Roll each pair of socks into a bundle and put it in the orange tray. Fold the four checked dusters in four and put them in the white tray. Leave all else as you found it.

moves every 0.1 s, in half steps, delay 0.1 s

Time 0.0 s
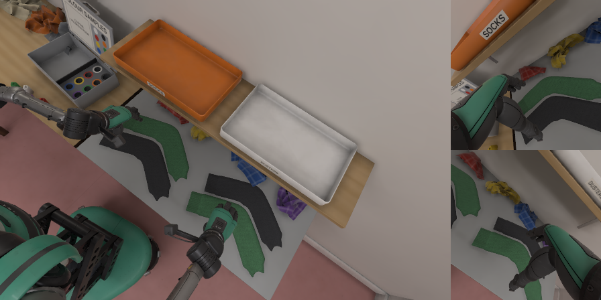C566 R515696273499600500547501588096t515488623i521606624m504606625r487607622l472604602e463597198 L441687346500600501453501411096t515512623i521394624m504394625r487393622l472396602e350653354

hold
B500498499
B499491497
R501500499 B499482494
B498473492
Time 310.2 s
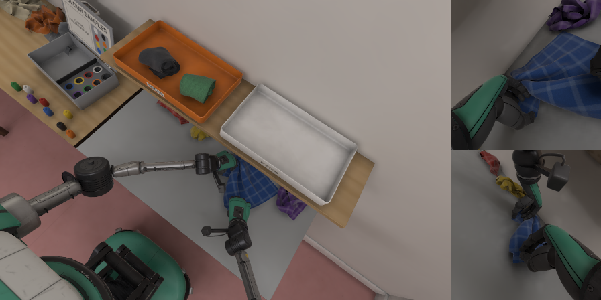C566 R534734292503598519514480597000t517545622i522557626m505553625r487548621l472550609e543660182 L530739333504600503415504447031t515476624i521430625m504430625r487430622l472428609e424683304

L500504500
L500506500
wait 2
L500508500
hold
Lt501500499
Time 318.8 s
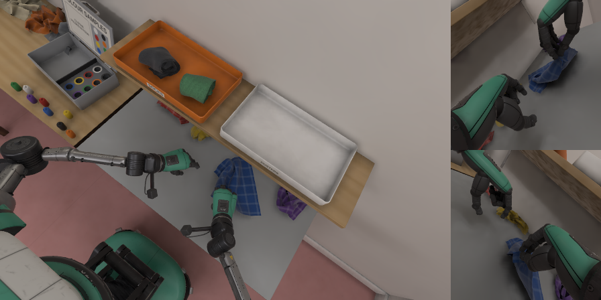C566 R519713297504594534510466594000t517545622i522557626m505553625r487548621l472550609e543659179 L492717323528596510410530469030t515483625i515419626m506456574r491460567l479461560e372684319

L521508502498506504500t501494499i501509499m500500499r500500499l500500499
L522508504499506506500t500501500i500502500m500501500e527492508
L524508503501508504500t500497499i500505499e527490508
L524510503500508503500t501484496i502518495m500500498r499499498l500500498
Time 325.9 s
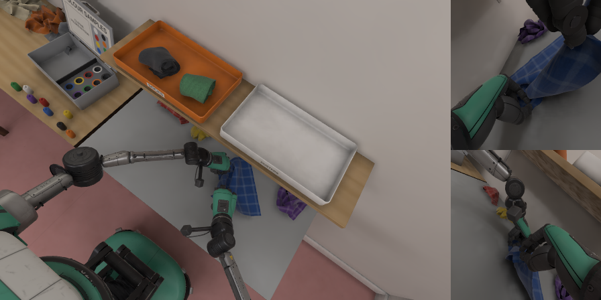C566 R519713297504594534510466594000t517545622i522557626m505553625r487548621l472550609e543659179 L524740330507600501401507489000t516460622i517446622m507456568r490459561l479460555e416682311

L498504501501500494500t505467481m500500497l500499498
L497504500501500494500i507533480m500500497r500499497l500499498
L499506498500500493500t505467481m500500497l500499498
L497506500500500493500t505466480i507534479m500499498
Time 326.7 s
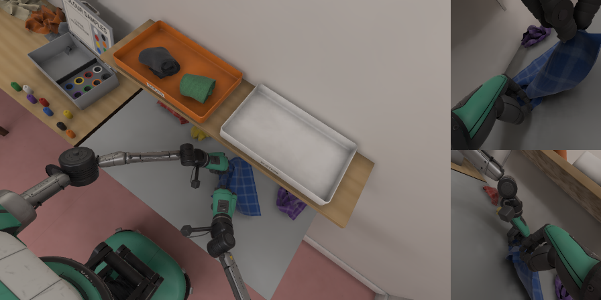C566 R519713297504594534510466593000t517545622i522557626m505553625r487548621l472550609e543659179 L524740330515599502402515489000t516459622i517445623m507455563r490457557l478458551e412684312

L500506500
Li508535478
hold
hold
Lt505465479i508535478
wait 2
L493500500
L488496501
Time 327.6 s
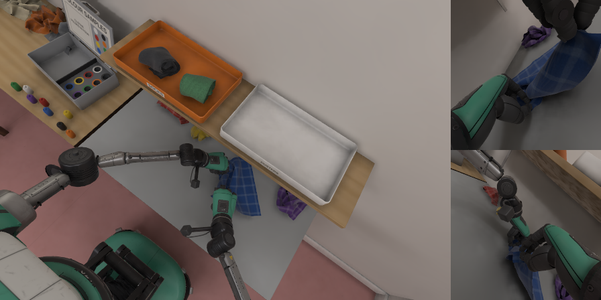C566 R519713297504594534510466593000t517545622i522557626m505553625r487548621l472550609e543659179 L524740330516599501402516489000t516459622i516445623m507455563r489457556l478458551e412684312

L487490499
L489486498
L489486498t505464479
L488488501
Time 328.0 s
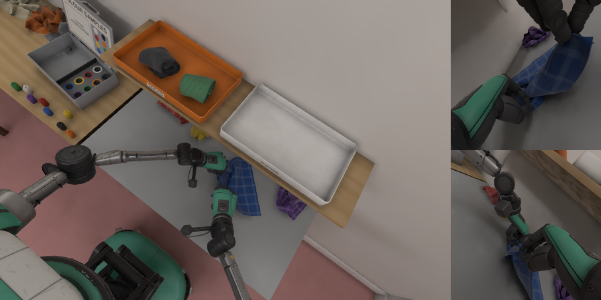C566 R519713298504594534510466594000t517545622i522557626m505553625r487548621l472550609e543659179 L522739330516599501402516489000t516459622i516445623m507455563r489457556l478458551e408684313

L493492500
hold
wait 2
L499498498
R500500497 L489492498502498499500
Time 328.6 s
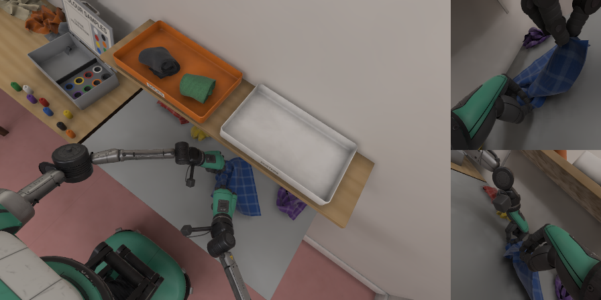C566 R519713297504594534510466594000t517545622i522557626m505553625r487548621l472550609e543659179 L520737330516599501402516489000t516459622i516445624m507455563r489457556l478458551e406684314

R502500496 L476488500502496499500
R504498495498500501500 L467482501502494499500
R504498492497498500500 L460478501500494497500
R506500491497498500500 L457478501500494497500
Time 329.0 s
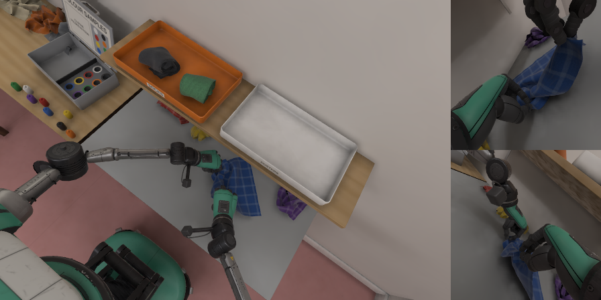C566 R520713297503594533510466594000t517545622i522557626m505553625r487548621l472550609e543659179 L516734330517599503402517487000t516459622i516445624m507455563r489457556l478458551e401684316

R504500492 L456478499500494497500
R505498494498500501500 L457476498500494497500
R504498492497500500500 L457476498500494497500
R503498490497500500500 L457478498500494497500
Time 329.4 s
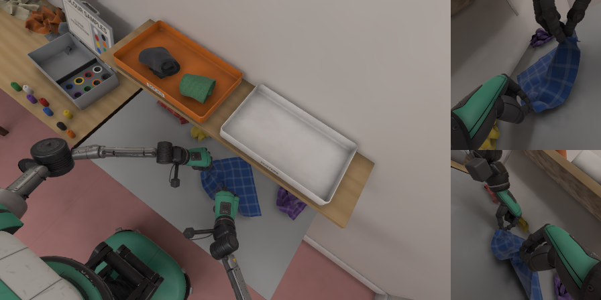C566 R521713295503595532509468594000t517545622i522557626m505553625r487548621l472550609e543658177 L507729330519598504404519482000t516459622i516445624m507455563r489457556l478458551e390684319

R500498490498498501500 L459476494500494497500
R499496491498498501500 L460474489500494497500
R496494491497498500500 L461476486499496498500
R495494489 L461474486499496498500
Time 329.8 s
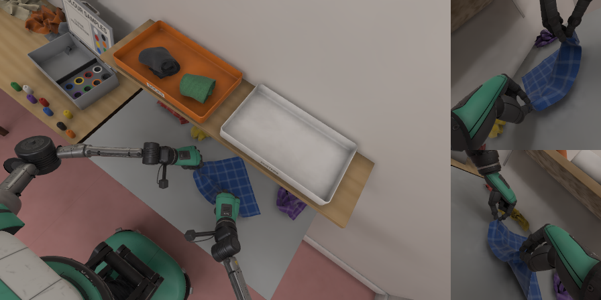C566 R521713293502595530508469595000t517545622i522557626m505553625r487548621l472550609e543657175 L498724329521598506405522478000t516459622i516445624m507455563r489457556l478458551e380684319

R495496489498498501500 L461474486502494499500e458486503
R495496489498498501500 L460476484500494497500
R495494489497498500500 L460476484500494497500
R495494489 L461476483
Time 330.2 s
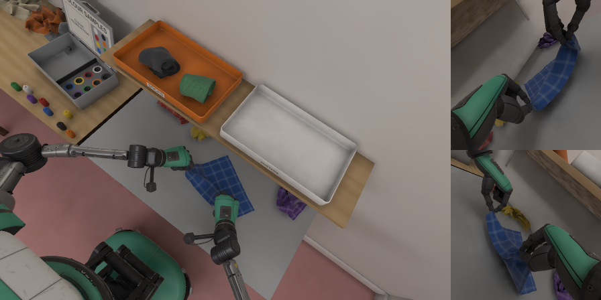C566 R520712291502596529507471595000t517545622i522557626m505553625r487548621l472550609e542656174 L489719326523597507407524474000t516459622i516445624m507455563r489457556l478458551e370681320

R495494489498498501500 L462474485502496499500
R494494487498498501500 L463476482499496498500
R491492487497496500500 L463476479499496498500
R490490485 L466476475500496500500
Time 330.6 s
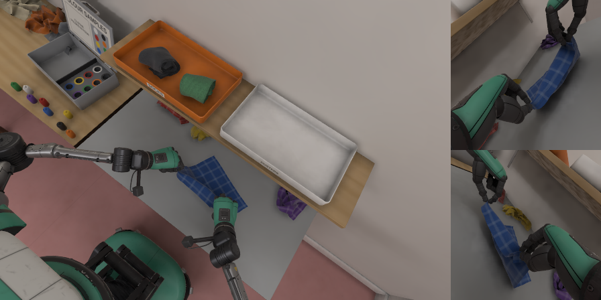C566 R519711289501596528506472596000t517545622i522557626m505553625r487548621l472550609e542655172 L482714323524597508408526471000t516459622i516445624m507455563r489457556l478458551e362679319

R489490484497496500500 L469478473
R490490485498496501500 L472482478
R493492490 L477486482500498500500
R497496495500498500500 L488494489
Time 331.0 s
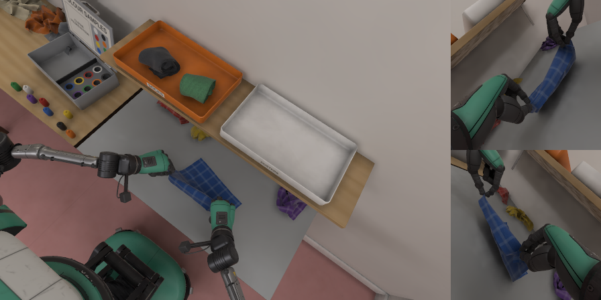C566 R516709285501597526503474596000t517545622i522557626m505553625r487548621l472550609e541654169 L474709317525597509409526469000t516459622i516445624m507455563r489457556l478458551e355676318

hold
hold
hold
hold
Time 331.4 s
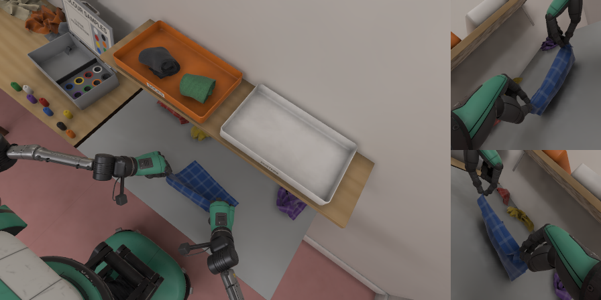C566 R516708284500597526502474597000t517545622i522557626m505553625r487548621l472550609e541654168 L472708316525597509409526468000t516459622i516445624m507455563r489457556l478458551e354676317

hold
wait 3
R494504492497498500500 L495504493500502503500
R490510485494496499500 L490510485499504506500
R486516480490496500500 L486514480497506510500
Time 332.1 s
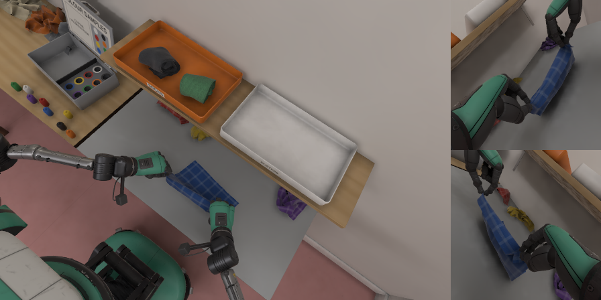C566 R515709284500597525501475597000t517545622i522557626m505553625r487548621l472550609e541654168 L472709316524597509408525469000t516459622i516445624m507455563r489457556l478458551e354676317

R484518477490494500500 L483518475495508511500
R480520475490492500500 L483520475497508510500
R482520474489492498500 L482520474498508511500
R482520474487492499500 L482520474498508511500
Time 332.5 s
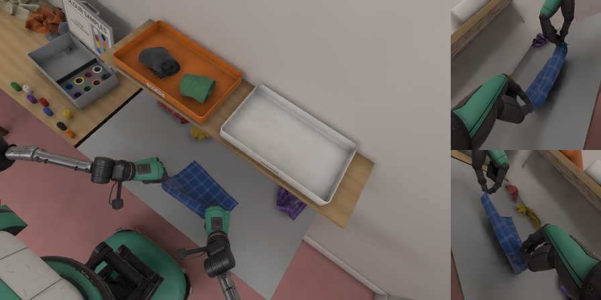C566 R512712280500598520497480598000t517545622i522557626m505553625r487548621l472550609e541654167 L469712311518598505406519473000t516459622i516445624m507455563r489457556l478458551e353675317

R481518477487492499500 L484518474495508511500
R483516480490494500500 L485516479497508510500
R489512484493496500500 L489512484497506507500
R493508490 L493506490
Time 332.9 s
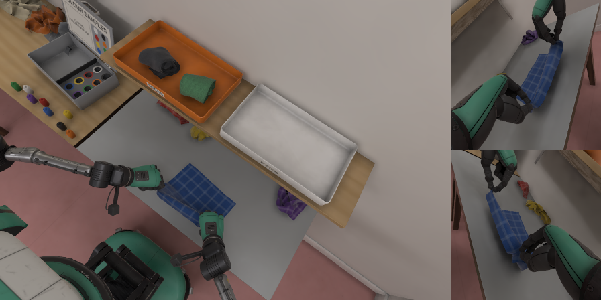C566 R508717273499599510491490599000t517545622i522557626m505553625r487548621l472550609e541654167 L464717305510599503403510479000t516459622i516445624m507455563r489457556l478458551e353676317

R498502497 L498502497i508536477
hold
hold
hold
R507498507497500500500 L510494510500502503500
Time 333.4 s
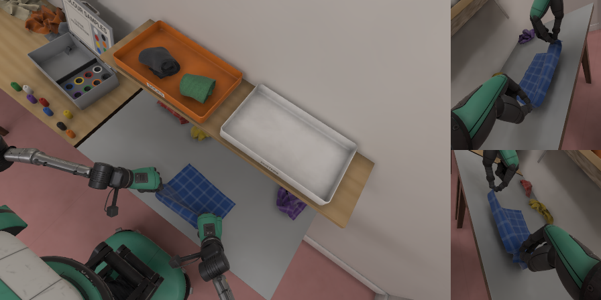C566 R507718272499600508490491599000t517545622i522557626m505553625r487548621l472550609e541655166 L464718304509600502402509480000t516459622i517445624m507455563r489457556l478458551e352676317

R513496515494502499500 L519490523500502507500e528494515
R518492522492504499500 L527486535499502508500
R521492527492504499500 L533484540497504510500
R523494530492504499500e509492538 L534488542498504511500
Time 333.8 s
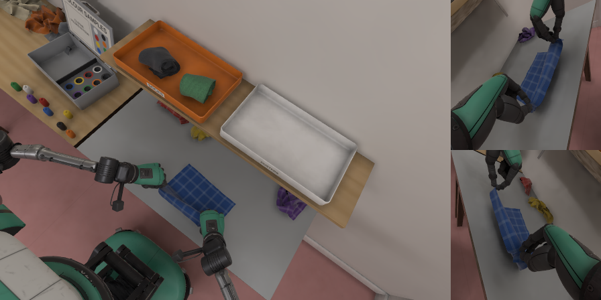C566 R509717275500600505491495600000t517545622i522557626m505553625r487548621l472550609e542654170 L467716308505600501402505481000t516459622i517445624m507455563r489457556l478458551e357675319

R526500530490504500500e509490540 L534494542500504510500
R529506534492504499500 L534504542500504507500
R530512535492504499500 L534512542500504507500
R530516535493504500500 L534518542500504507500
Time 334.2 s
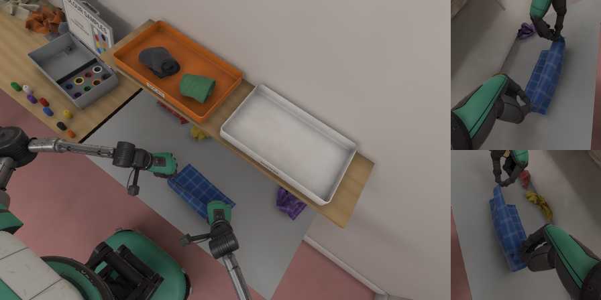C566 R515717281500600498494502600000t517545622i522557626m505553625r487548621l472550609e544653179 L475715317497600500401497484000t516459622i517445624m507455563r489457556l478458551e368675322

R530520535494504499500 L533522540499504506500
R527524532494504499500 L531528537499504506500
R526528530496504498500 L528534537
R525532529496504498500 L527538535500502503500
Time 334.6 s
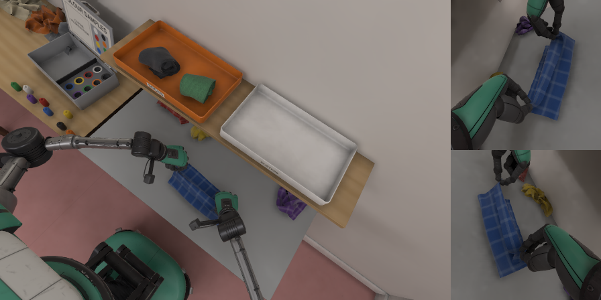C566 R521721288500600493497507600000t517545622i522557626m505553625r487548621l472550609e544655188 L481719325493600499401493487000t516459622i517445624m507455563r489457556l478458551e378677323

R521534527 L525540532500504503500
R519530523497502500500 L520534525
R516524516 L514526520501502502500
R509512509500502500500 L508514511
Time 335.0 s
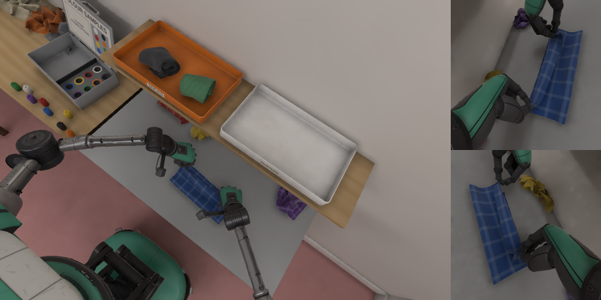C566 R526728294500599490499510599000t517545622i522557626m505553625r487548621l472550609e544657195 L487727332490599498401490490000t516459622i517445624m507455563r489457556l478458551e385679322

hold
hold
L497500500
hold
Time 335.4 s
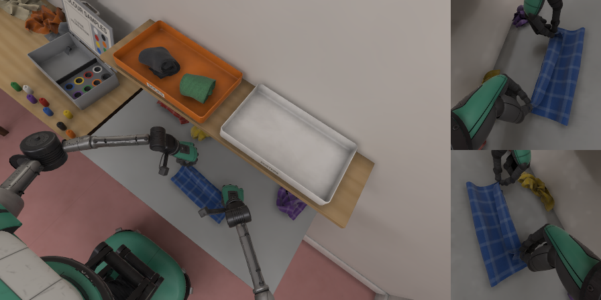C566 R527730296500599490500510599000t517545622i522557626m505553625r487548621l472550609e544658196 L489729334489599499401489490000t516459622i517445624m507455563r489457556l478458551e387679321

R498500497499500498500 L498500497
R495498489 L493500490501500502500
R491498484497500500500 L486500483
R486498480497502500500e501492492 L481500477500500503500
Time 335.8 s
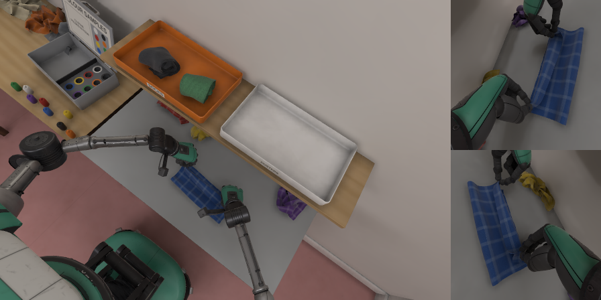C566 R527730296500599489500511599000t517545622i522557626m505553625r487548621l472550609e544658196 L488729333489599499401489490000t516459622i517445624m507455563r489457556l478458551e386680321

R488502479497502500500 L484502477499500506500
R490508482494500499500 L487508482
R495516489 L494516487501500504500
R500522497496500501500 L498524494499500506500e507500500
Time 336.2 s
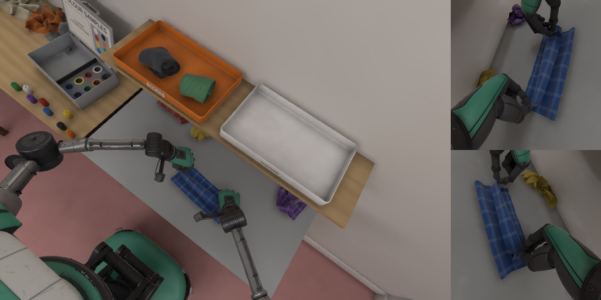C566 R524731291500599486500514599000t517545622i522557626m505554625r487548621l472550609e544657194 L485730328487599499401487490000t516459622i517445624m507455563r489457556l478458551e383680321

R504524502496500501500 L503526500499500506500
R504522502494500499500 L503522505
R503516500 L502516503500500503500
R500508500
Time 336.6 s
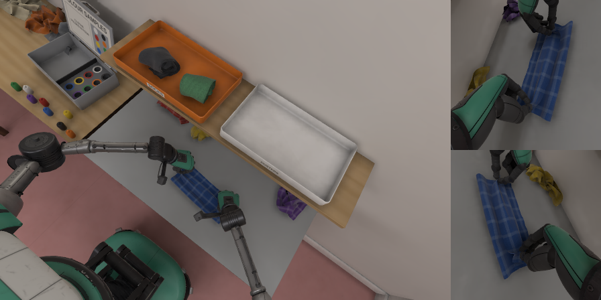C566 R524735291500599484500516599000t517545622i522557626m505554625r487548621l472550609e544659196 L485735328484599499402484490000t516459622i517445624m507455563r489457556l478458551e385681321

hold
hold
hold
R498490497 L495490496
R493478490 L490480492500500497500
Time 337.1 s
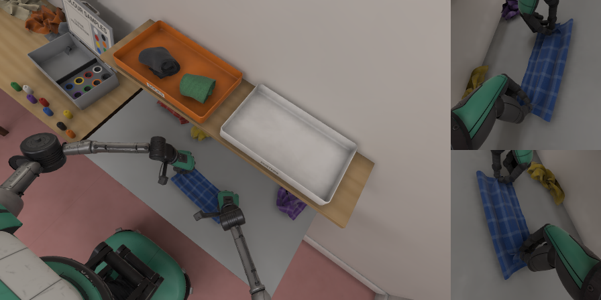C566 R524737291501599483500517599000t517545622i522557626m505554625r487548621l472550609e543659197 L485736328483598498402483490000t516459622i517445624m507455563r489457556l478458551e386681321

R488468486503500500500 L486468488
R484464484 L484462484500500497500
R486462483503500500500 L484460484500500497500
R486462483503500500500 L482462485500500497500
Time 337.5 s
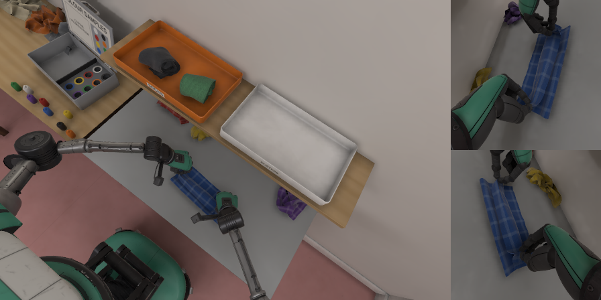C566 R522731289500599484500516599000t517545622i522557626m505554625r487548621l472550609e544657193 L483730325485599499402485490000t516459622i517445624m507455563r489457556l478458551e382679321

R485464481 L482462481
R483466480 L481464479
R483470480501500502500 L482470481500500500500
R485478481 L486478483
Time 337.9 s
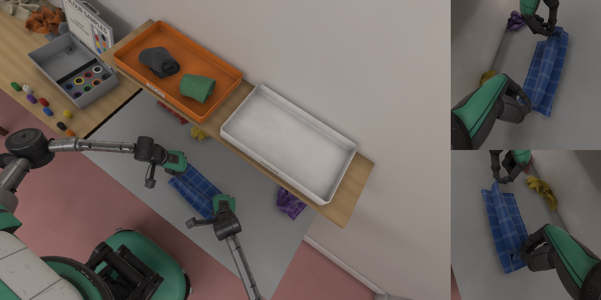C566 R519723285500599486500514599000t517545622i522557626m505554625r487548621l472550609e544655188 L479722321486599499401486490000t516459622i517445624m507455563r489457556l478458551e378677322

R492496489e499494496 L493496490
R499512498e501494502 L499512498
R506528505 L503528505
R510538510 L510538510
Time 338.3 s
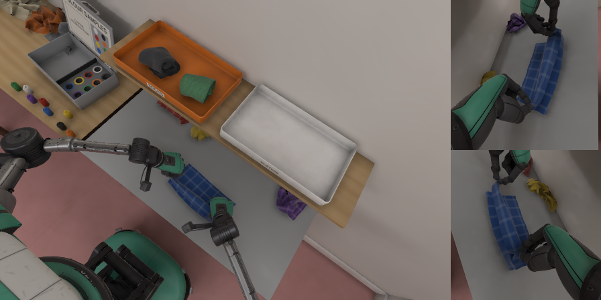C566 R516721282500599486500514599000t517545622i522557626m505554625r487548621l472550609e544653186 L477720319487599499401487490000t516459622i517445624m507455563r489457556l478458551e376677322

R512538514499500498500 L513538515
R516536516497500500500 L514536517500500503500
R519532521497500500500 L518534519e523504498
R520530522497500500500 L520532522500500503500
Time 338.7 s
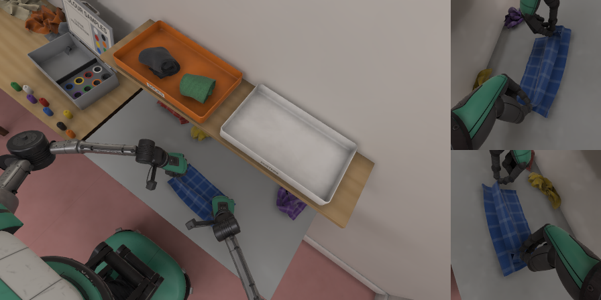C566 R519729285500599485500515599000t517545622i522557626m505554625r487548621l472550609e544656190 L480729322485599499402485490000t516459622i517445624m507455563r489457556l478458551e379680321

R518526519497500500500 L518524522500500503500
R513520515497502500500 L513518515
R506510508 L506508508501500502500
hold
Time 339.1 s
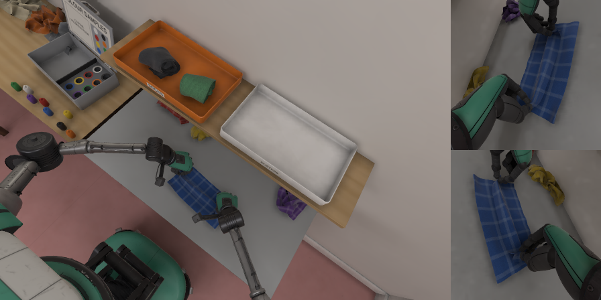C566 R523735289499599483500517599000t517545622i522557626m505554625r487548621l472550609e544658195 L483734326483599498402483490000t516459622i517445624m507455563r489457556l478458551e384681321

R502498499
hold
Rt504533479 Lt505465480i508535478
Rt502521489i498484493m499496497r499507501l498507502 Lt503477489i505524488m499500502r500501502l501501501
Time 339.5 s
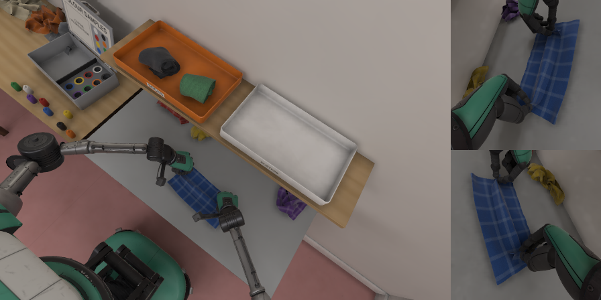C566 R523736290500598483501517598000t517545622i522557626m505554625r487548621l472550609e544658196 L484735326483599498402483490000t516459622i517445624m507455563r489457556l478458551e384681321

Rt499494500i499504499m499512500r499518502l498517502 Lt500503500i500499499m499501504r500501504l501501503
Rt498474503i499518500m499518500r499526500l500524501 Lt500522502i499481502m500503508r501503507l501502504
Rt499469503i499520499m500516500r500519500l502522499 L500500500t500526502i499477502m500501509r500502507l501502507
Rm500514500r501509499 Li499480501r500501505
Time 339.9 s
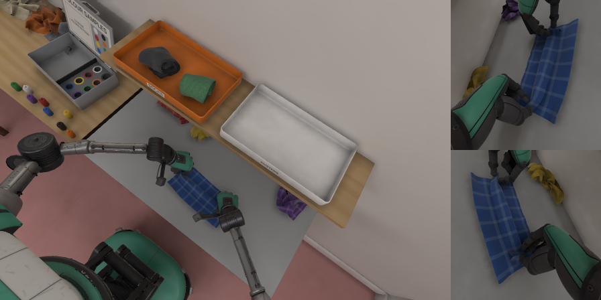C566 R523736290500598483501517598020t515532624i521567626m504567625r486569622l471570611e544658196 L484735327483599498402483490008t516470624i516435625m507457569r490459561l479460555e384681321

Rt500491500i500506499r501506499 Lt499508500i499493500m500499504r500500502
Ri500501500m500504500 Lr500500502l500500501
Lr500500501
hold
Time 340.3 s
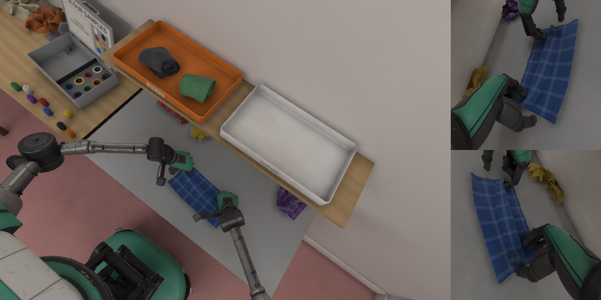C566 R523736290500598483501517598046t515516624i521577625m504577625r487576621l472579610e544658196 L484735327483599498402483490029t515484624i515423625m506457574r490460565l479461559e384681321

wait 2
R500498500 L500498500
R508490504 L501490509
R516482509 L503482518
R516476509 L503478518
R512474506500498500500 L500474514
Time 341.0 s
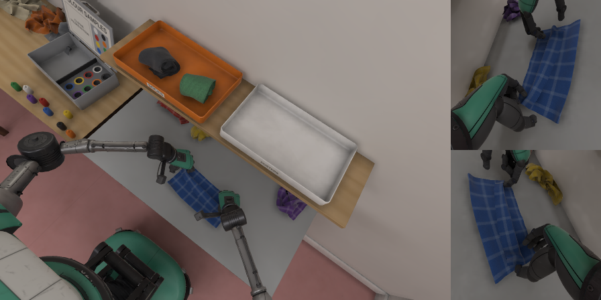C566 R525734291500598483501517598046t515516624i521577625m504577625r487577621l472579610e544658196 L484733329483599498402483490029t515484624i515423626m507457575r490460566l479461559e385680321

R511470502502498499500 L498470511500500497500
R509468499504496499500 L496470508499502496500
R507470493508492501500 L493470505500506493500
R506470491511490502500 L491472504502508489500
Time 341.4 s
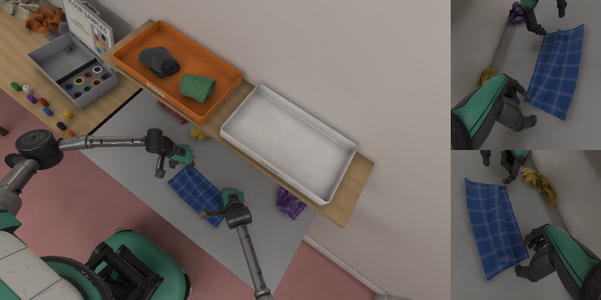C566 R528728291500599484499516599046t515516624i521577625m504577625r487577621l472579610e544656194 L484727331485599498402485490029t515484624i515423626m507457575r490460566l479461559e384678322

R508470490513488501500 L490472502502510486500
R506470488514486500500 L488472501500510486500
R506470488514486500500 L488472501500510486500
R506472491513488501500 L490472502501508487500
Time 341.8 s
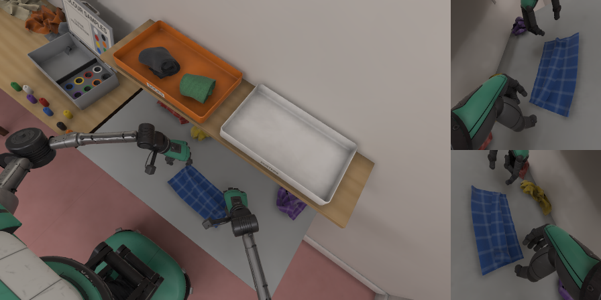C566 R529721290501600494490506599046t515516624i521577625m504577625r487577621l472579610e544655187 L482721332494600500400494497029t515484624i515423626m507457575r490460566l479461559e378677322

R504484495508494501500 L494484502500504493500
R502496496 L498494501
L500500500
hold
